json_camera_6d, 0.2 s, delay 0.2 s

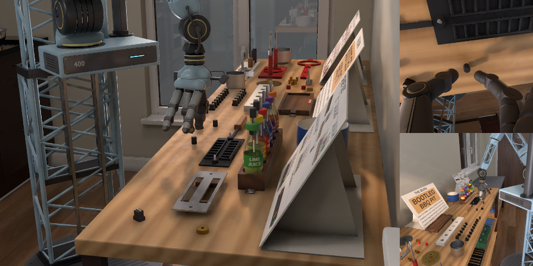R -15 -27 1728, 0 97 23, -41 21 -89, 29, tips 0 -27 176, 30 124 157, 0 25 178, -30 125 157. Base. Camera 546, -3 -95 -30
{"arm": {"position": [-0.015, -0.027, 1.728], "rotation": [0.913, 0.089, -0.399, -0.409, 0.207, -0.889], "gripper": 0.029, "thumb": [0.000, -0.027, 0.176], "index": [0.030, 0.124, 0.157], "middle": [0.000, 0.025, 0.178], "ring": [-0.030, 0.125, 0.157]}, "base": [0.000, 0.000, 0.000]}

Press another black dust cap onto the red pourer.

{"arm": {"position": [-0.017, -0.011, 1.729], "rotation": [0.913, 0.090, -0.398, -0.408, 0.207, -0.889], "gripper": 0.024, "thumb": [0.000, -0.024, 0.176], "index": [0.030, 0.124, 0.158], "middle": [0.000, 0.021, 0.178], "ring": [-0.030, 0.126, 0.156]}, "base": [0.000, 0.000, 0.000]}
